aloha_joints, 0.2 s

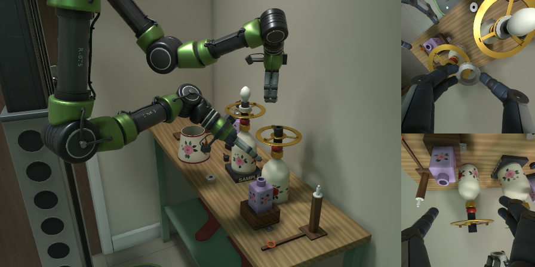R joints -29 -21 115 -52 -72 -52, 462 -126 232, 66 18 -73, -26 97 0, 107, tips 0 -63 145, 12 61 146, -12 61 146. L joints -31 32 80 -40 -110 -101, 590 -15 347, -2 -5 -100, 45 89 -5, 35, tips 0 28 145, 12 -24 147, -12 -24 146. Torso joints 772. Base. Camera 98 -1085 792, 21 87 -44, 97 -25 -3
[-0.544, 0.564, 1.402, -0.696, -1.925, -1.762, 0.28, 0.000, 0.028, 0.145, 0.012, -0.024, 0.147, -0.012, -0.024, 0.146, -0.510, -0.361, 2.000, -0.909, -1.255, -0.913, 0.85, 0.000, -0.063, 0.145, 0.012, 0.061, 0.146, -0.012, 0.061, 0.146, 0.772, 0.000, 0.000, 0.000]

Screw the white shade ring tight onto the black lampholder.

[-0.549, 0.570, 1.392, -0.698, -1.925, -1.758, 0.16, 0.000, 0.016, 0.142, 0.012, -0.013, 0.144, -0.012, -0.015, 0.143, -0.499, -0.363, 2.000, -0.904, -1.246, -0.918, 0.85, 0.000, -0.064, 0.145, 0.012, 0.061, 0.146, -0.012, 0.061, 0.146, 0.772, -0.003, 0.014, 0.001]
